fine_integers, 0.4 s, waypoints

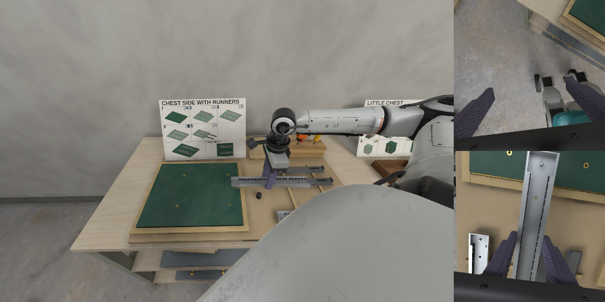R 322 -402 890, -1 0 -100, 79 -61 0, 45. L 330 240 1146, 0 0 -100, 0 -100 0, 128. Base. Head -39 41. Camera 136 -53 1361, 59 -47 -66, -63 -78 0
32245,-40191,89047,28149,13920,-100,4458,32987,23973,114602,31406,24,10,12800,0,0,0,-6764,7196

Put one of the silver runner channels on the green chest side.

44457,-29711,89963,28187,13860,33,3459,32989,23961,114589,31409,24,6,12800,-27,-3,4,-6760,7192
